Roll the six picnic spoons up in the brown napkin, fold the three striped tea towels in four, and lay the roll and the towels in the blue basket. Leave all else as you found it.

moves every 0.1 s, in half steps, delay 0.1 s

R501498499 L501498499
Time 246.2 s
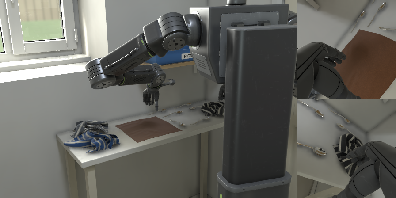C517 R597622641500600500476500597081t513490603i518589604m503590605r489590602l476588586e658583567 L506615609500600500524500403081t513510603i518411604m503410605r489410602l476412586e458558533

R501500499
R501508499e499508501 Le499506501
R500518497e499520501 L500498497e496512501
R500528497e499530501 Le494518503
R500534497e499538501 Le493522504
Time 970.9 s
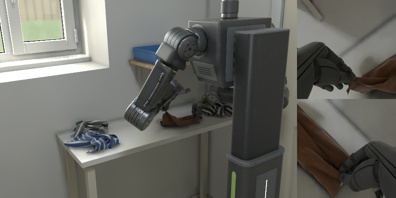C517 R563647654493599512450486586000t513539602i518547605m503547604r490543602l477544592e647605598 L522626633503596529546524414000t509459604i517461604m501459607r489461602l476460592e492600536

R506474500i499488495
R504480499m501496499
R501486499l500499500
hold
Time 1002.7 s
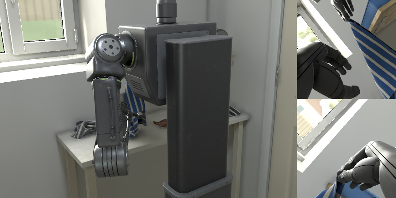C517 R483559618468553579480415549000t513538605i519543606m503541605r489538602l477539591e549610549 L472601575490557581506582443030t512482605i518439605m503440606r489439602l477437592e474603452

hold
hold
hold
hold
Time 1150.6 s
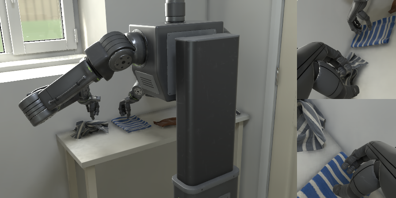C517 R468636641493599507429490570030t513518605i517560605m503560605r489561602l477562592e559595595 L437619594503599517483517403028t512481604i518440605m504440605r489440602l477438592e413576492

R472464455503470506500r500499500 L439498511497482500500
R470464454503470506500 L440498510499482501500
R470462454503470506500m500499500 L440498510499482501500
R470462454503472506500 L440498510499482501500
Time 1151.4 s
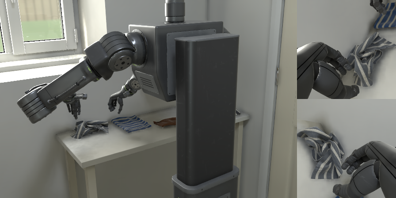C517 R458624626485599508412483544029t513518605i517560605m503559605r489560602l477562592e559593598 L417619597500599514503514401028t512481604i518440605m504440605r489440602l477438592e412574494

R501498499499500501500
hold
hold
hold
L503498500
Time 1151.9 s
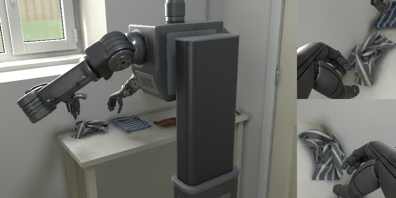C517 R458624626485599507412483543029t513518605i517560605m503559605r489560602l477562592e558593598 L416619598500599514503514401028t512481604i518440605m504440605r489440602l477438592e412574494

L506498500
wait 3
L503498500
hold
B500504500
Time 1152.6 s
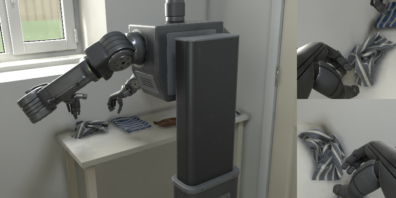C517 R458624626485599507412483544029t513518605i517560605m503559605r489560602l477562592e558593598 L417619598500599514503514401028t512481604i518440605m504440605r489440602l477438592e412574494

B501514500
B503529500
B504542500
B504549500
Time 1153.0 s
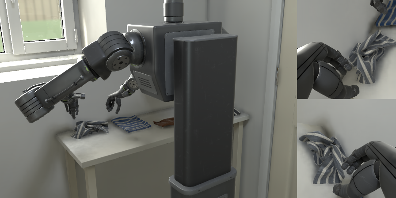C517 R454624624484598507412483544029t513518605i517560605m503559605r489560602l477562592e553593595 L413618596499599514503514401028t512481604i518440605m504440605r489440602l477438592e407574492

B504549501
B503544501
B503533500
B501517499
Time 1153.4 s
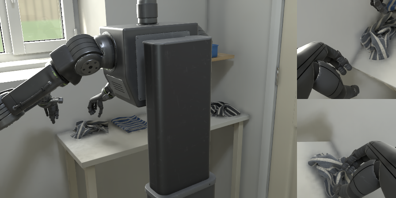C517 R433624614485599508411483543029t513518605i517560605m503559605r489560602l477562592e535593586 L393619585500599514503514401028t512481604i518440605m504440605r489440602l477438592e389574482

hold
hold
hold
hold
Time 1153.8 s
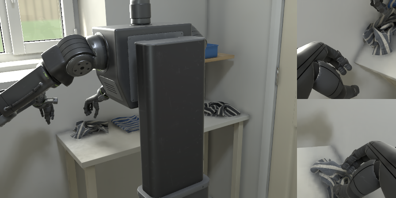C517 R431624612485599507412483544029t513518605i517560605m503559605r489560602l477562592e532593584 L391619584499599514503514401028t512481604i518440605m504440605r489440602l477438592e385574481

hold
hold
hold
hold
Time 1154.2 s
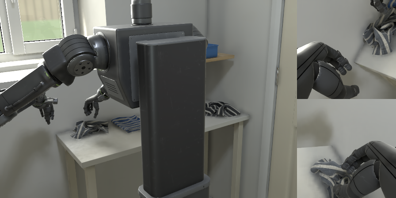C517 R431624612485599508412483543029t513518605i517560605m503559605r489560602l477562592e532593584 L390619584500599514503514401028t512481604i518440605m504440605r489440602l477438592e385574480

hold
hold
hold
R510506496505510506500t500501500i500499500l500499500 L511500503500504500500t501499500i500501500m500501500
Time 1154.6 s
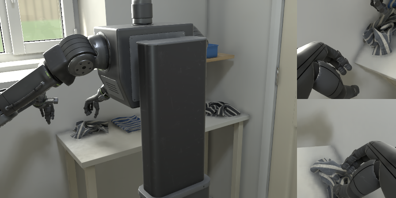C517 R431624612485599507412483544029t513518605i517560605m503559605r489560602l477562592e532593584 L390619584500599514503514401028t512481604i518440605m504440605r489440602l477438592e385574480

R519512493512522513500t500502500r500499500l500498500 L521502508501506501500r500501500l500501500
R526518489516530517500i500499500m500499500 L528502512503510500500
R527518488519532520500m501500500r500499500 L529502511503510500500t500499500i500501500
R527520488519532520500i500499500m500499500r500499500 L529502511503510500500m500501500l500501500
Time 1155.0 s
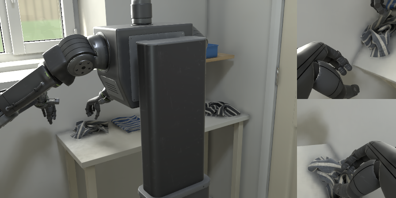C517 R433626612480597514417476551027t513520605i517559605m503559605r489559602l477561592e535597579 L393619585500599515500515401027t513480604i518441605m504441605r489441602l477439592e386575481

R527522488519532520500t500502500r500499500l500499500 L528504512501510501500r500501500l500501500
R526520487519534520500t500501500i500499500m500499500 L528504512501510499500t500495499i500503499m500502499
R527522488518534519500t500502499r500499500e509530425 L528504512501510499500t500499500i500501500m499500500r500501500l500501500
R524522488518534519500i500499500m500499500e506522439 L529504511501510499500t500496499i500503500m500501500
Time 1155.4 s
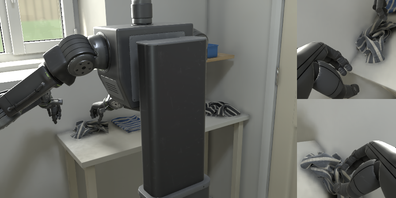C517 R437629610473592529432460562025t513521605i517558605m503558605r490558602l477560592e538605565 L397620588501599516494516401024t513479604i518442605m504442605r489442602l477440592e387576484

R523522492519532518500m499500500r500499500l500499500e503514453 L528504512501510501500t500501500i500500501r500501500l500501500
R520526498521532519500i500499500m500499500e497510462 L529504514503510500500t500496500i500502500
R517528503522532518500e489506471 L528506515503510500500t500501501i500499500
R511534512525532515500e474506475 L529506516503510500500
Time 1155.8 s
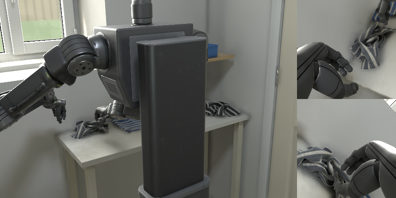C517 R441633610470585544451447569023t513522604i517557605m503558605r490557602l477559592e539608556 L402621590502599517488517402020t513477604i518444606m504443605r489443602l476441592e388577486

R507536519527530513500 L529506519503508500500
R504542524527530511500 L529506519503508500500
R502544528527530511500 L528506521504508499500t500501500
R501544530527530511500 L529506519504508499500
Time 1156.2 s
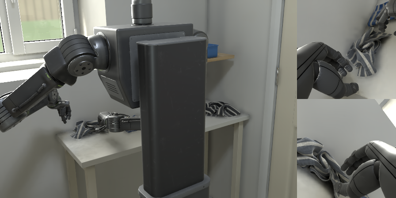C517 R442640613473574561469433567022t513522604i517557605m504557605r490557602l477559592e534609552 L406622593503598518483518403021t513477605i518443605m504443605r489443602l476441592e389579489

R501540527527528511500 L528506518504508499500
R501526518520520509500 L519506512
Re466488513
R503502503
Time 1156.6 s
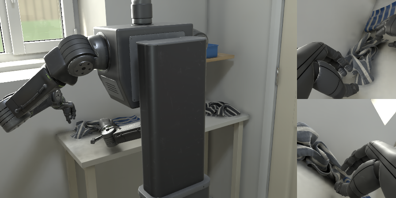C517 R442646618480562576484422560022t513522604i517557605m504557605r490557602l477559592e522606553 L410624597505598520479521405022t513478605i518443605m504443605r489443602l476441592e391580492

hold
hold
L503498500
R501500504 L503498500
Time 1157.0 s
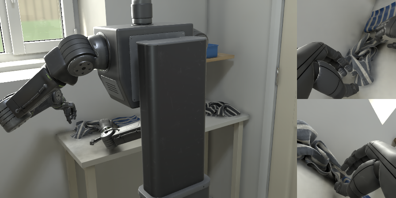C517 R442647619481561577485421560022t513522604i517557605m504557605r490557602l477559592e520606554 L411624597505598520478521405022t513478605i518443605m504443605r489443602l476441592e391580493

R503502509
R503504511
R503504511499500499500
R503504511
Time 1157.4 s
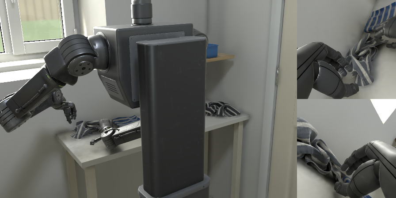C517 R442647620481561577485421560022t513522604i517557605m504557605r490557602l477559592e520605555 L411624597505598520478521405022t513478605i518443605m504443605r489443602l476441592e391580493

R501504513
R501502513
R501500513
R501500513
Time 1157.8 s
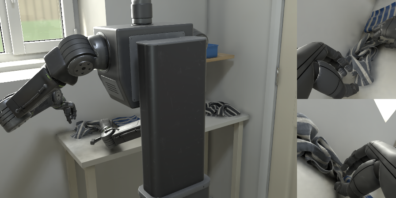C517 R442648623481562576485422560022t513522604i517557605m504557605r490557602l477559592e519605556 L411624597505598520478521405022t513478605i518443605m504443605r489443602l476441592e391580493

R502498514e494492517
R502498514e494492520
R502498514e494492520
R504498513
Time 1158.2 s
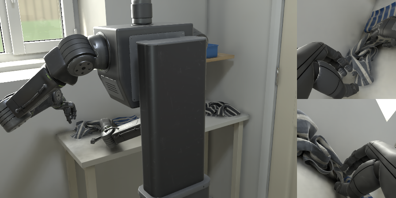C517 R442648625481562576485421560022t513522604i517557605m504557605r490557602l477559592e518604558 L411624597505598520478521405022t513478605i518443605m504443605r489443602l476441592e391580493

R505498511
R508498512
R510498510
hold
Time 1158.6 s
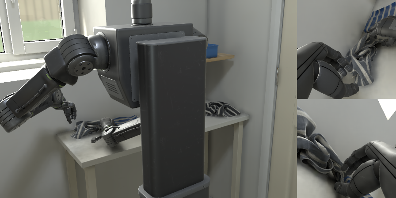C517 R442648627481562576485422560022t513522604i517557605m504557605r490557602l477559592e518603560 L411624597505598520478521405022t513478605i518443605m504443605r489443602l476441592e391580493

hold
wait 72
R499498501
R496498504
R493498507
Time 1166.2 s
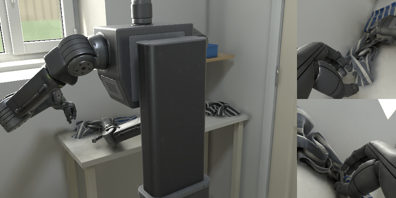C517 R443648628481562576485422560022t513522604i517557605m504557605r490557602l477559592e518603561 L411624597505598520478521405022t513478605i518443605m504443605r489443602l476441592e391580493

R494498508501500501500
R493498510
R494498511
R494498511e484488515
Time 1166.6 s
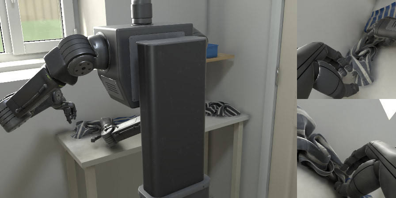C517 R441648630481561577485421560022t513522604i517557605m504557605r490557602l477559592e516602562 L411624597505598520478521405022t513478605i518443605m504443605r489443602l476441592e391580493

R497498511e485488517
R498498513e488488517
R503496511e493492513
R504492510
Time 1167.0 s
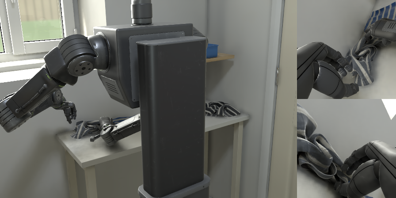C517 R440648632481561577485421559022t513522604i517557605m504557605r490557602l477559592e513600564 L411624597505598520478521405022t513478605i518443605m504443605r489443602l476441592e391580493

R508488506
R510488502
R513488499
R514490498
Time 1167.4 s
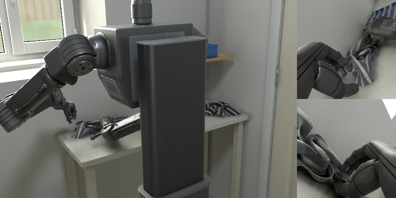C517 R441647633481561577485421560022t513522604i517557605m504557605r490557602l477559592e515600565 L411624597505598520478521405022t513478605i518443605m504443605r489443602l476441592e391580493

R516492496
R517494498
R513496496
hold
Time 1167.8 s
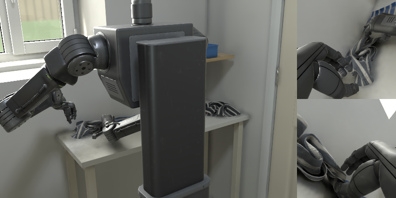C517 R443646633481562576485421560022t513522604i517557605m504557605r490557602l477559592e519601565 L411624597505598520478521405022t513478605i518443605m504443605r489443602l476441592e391580493

hold
R503498500
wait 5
R503498500
hold
hold
hold
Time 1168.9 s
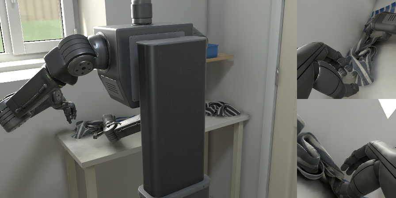C517 R443645633481561577485421560022t513522604i517557605m504557605r490557602l477559592e520602565 L411624597505598520478521405022t513478605i518443605m504443605r489443602l476441592e391580493

hold
R503500500t500499500r500499500l500499500
R503500503t500503500i500497500m500499500r500494500l500494500
R500500506t500501500i500499500r500499500l500499500
R500498506t500504499i500497499r500496500l500496499
R501500504t499500500i500498500m500498500r500501500l500500499
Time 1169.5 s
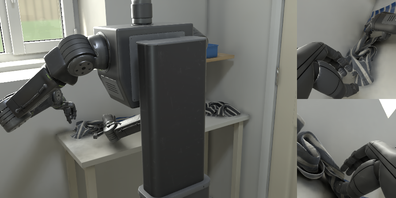C517 R443646634481561577485421560019t513524604i517555605m504556605r490554602l477556592e519602565 L411624597505598520478521405022t513478605i518443605m504443605r489443602l476441592e391580493

R503502500t500501500m500499500r500496500l500496500
R503504497t500507498i500496499m500498499
R503504494t500502501i500496500m500496500r500495500l500496500
R503504494t500502501i500496500m500496500r500497500
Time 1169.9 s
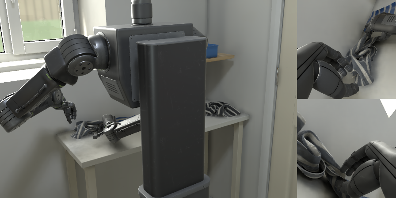C517 R443646634481561577485421560013t513528603i517552605m504554605r490551602l477552592e519601566 L411624597505598520478521405022t513478605i518443605m504443605r489443602l476441592e391580493

R504504496m500496501r500496500l500496500
R504504496t500503500i500496500m500495500r500495500l500495500
R504504496t500504500i500496500m500495500r500495500l500495500
Rt500505500i500495500m500495500r500495500l500494500
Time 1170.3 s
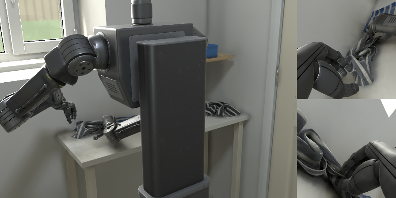C517 R444647633481561577485421560007t513529604i517548605m504549605r489546602l477547592e518601565 L411624597505598520478521405022t513478605i518443605m504443605r489443602l476441592e391580493

R502500496t500504500i500495500m500495500r500495500l500495500
Rt500504500i500495500m500495500r500495500l501495500
Rt500505500i500494499m500495500
Rt500506500m500494500
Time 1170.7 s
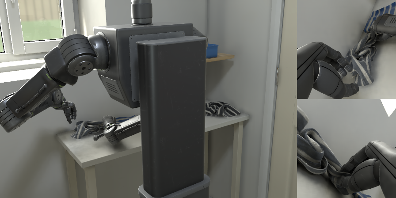C517 R444648633481561577485421560000t513532605i517544606m504543606r489540602l477541592e518601565 L411624597505598520478521405022t513478605i518443605m504443605r489443602l476441592e391580493

Rt500507499i500495498l500499500
Rt501511496i500493497m500496497
Rt502520492i499488495m501494496
Rt502526488i498485493m501492495
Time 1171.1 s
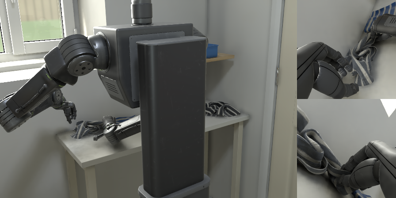C517 R444648633481561577485421560000t513533606i519543606m503541606r489539602l477540592e518601565 L411624597505598520478521405022t513478605i518443605m504443605r489443602l476441592e391580493

Rt502525489
Ri496486494
hold
R504498499
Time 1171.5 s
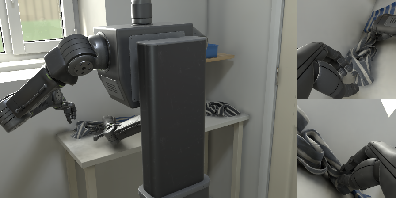C517 R444648633481561577485421560000t513534605i519542606m504541606r489539602l477540592e518601565 L411624597505598520478521405022t513478605i518443605m504443605r489443602l476441592e391580493

R516488493497496500500 L506498497
R527474488497490500500 L509498495503498500500
R536466483496484498500 L513498493503496500500
R539462480497482500500 L514498492506494500500
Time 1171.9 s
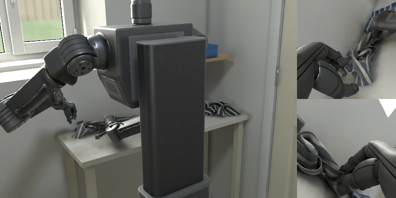C517 R446645632479563575483422560000t513534605i520541605m504541606r489539602l477540592e523603565 L411624596505598521479522405022t513478605i518443605m504443605r489443602l476441592e391580492

R540464478497482500500 L513498493506494500500
R542468477497484500500 L513500493506494500500
R542474474497484500500 L511502495504494499500
R543480470499484499500 L513504496504494499500
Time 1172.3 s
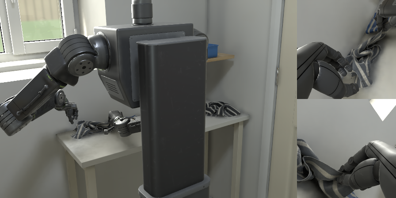C517 R452640628472565571476424560000t513534605i520541605m504541606r489539602l477540592e539604566 L413624596504597524482524405022t513478605i518443605m504443605r489443602l476441592e392582490

R545484469499482499500 L513504496
R545488469499482499500 L511504497503496500500
R545488469499484501500 L511504497506496500500
R545488469499484501500 L511504497506494500500
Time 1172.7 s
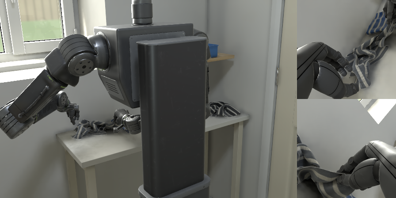C517 R460637622465566567469425558000t513534605i520541605m504541606r489539602l477540592e552603566 L415625595504596526485526405022t513478605i518443605m504443605r489443602l476441592e394584489

R543488467499484499500 L511504497
R543488467499482499500 L511504497504496499500
R545488469499484499500 L511504497504496499500
R543490470499484501500e558472512 L511504497504496499500
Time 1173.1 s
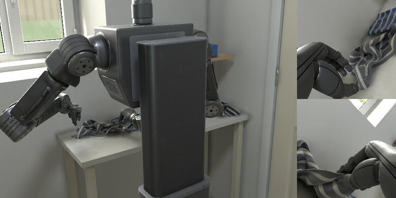C517 R467635617459567562463425556000t513534605i520541605m504541606r489539602l477540592e564600566 L417626595503596529488529405022t513478605i518443605m504443605r489443602l476441592e396587488

R530492480
R516496488500494500500
hold
hold
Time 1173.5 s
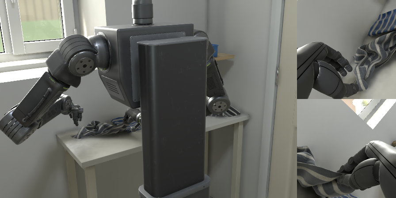C517 R472634614455567559460426554000t513534605i520541605m504541606r489539602l477540592e571597568 L418626595503595530489530405022t513478605i518443605m504443605r489443602l476441592e397588487

hold
hold
hold
L500500497
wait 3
R502484496499498499500
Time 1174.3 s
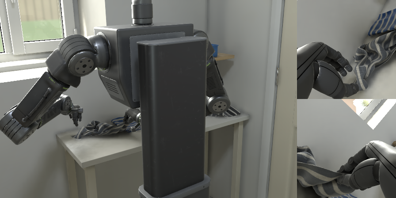C517 R472634614455567559460426554000t513534605i520541605m504541606r489539602l477540592e572596568 L418626595503595530489530405022t513478605i518443605m504443605r489443602l476441592e397588487

R502472493499496499500
R503460489496496498500
R502458487496496498500
R502458487497496497500
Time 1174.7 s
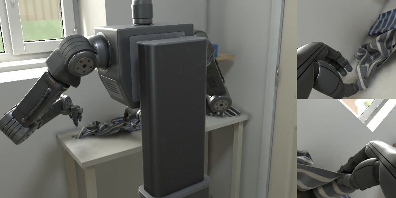C517 R472630612455568557458427554000t513534605i520541605m504541606r489539602l477540592e573595569 L418626595503595530489530405022t513478605i518443605m504443605r489443602l476441592e397588487

R503458489497494497500
R503458489
R503460489499494499500
R502472490499496499500
